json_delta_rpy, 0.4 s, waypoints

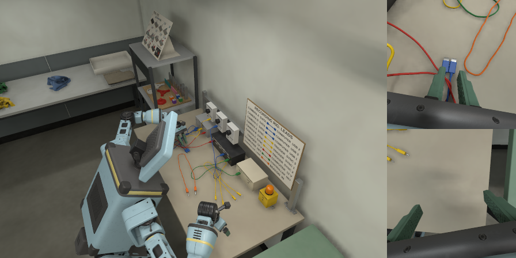R 385 -371 148, 33 9 -94, 26 -97 0, 110. L 524 344 62, 10 -61 -78, -99 -17 0, 22. Base. Camera 12 -962 1310, 32 71 -63, 89 -44 -4

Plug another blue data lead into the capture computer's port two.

{"right": {"position": {"x": 0.0, "y": -0.3, "z": -0.2}}, "left": {"position": {"x": 8.9, "y": -15.0, "z": -19.6}, "rotation": {"roll": 9.8, "pitch": 2.0, "yaw": 10.8}, "grip": 0.19}, "base": {"forward": -0.3, "left": 0.0, "turn_left": 0.0}}
